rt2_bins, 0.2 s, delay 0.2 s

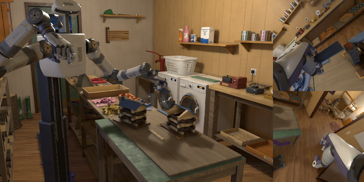R 420 -441 551, 0 0 -100, 100 0 0, 28, tips 16 17 107, 16 77 108, 6 44 74, -10 40 66, -21 39 59. L 548 474 250, 10 14 -99, -62 -76 -17, 19, tips 17 -23 107, 17 -69 108, 6 -45 63, -10 -42 56, -22 -42 51. Base. Camera 1161 -1271 685, -42 88 -23, 90 43 0

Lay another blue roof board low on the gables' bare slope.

0 128 128 128 128 128 128 180 128 128 128 128 128 128 128 128 128 128 128 128 128 128 128 154 100 128 139 118 127 245 128 128 128 128 128 128 128 128 128 128 128 128 128 128 128 128 128 128
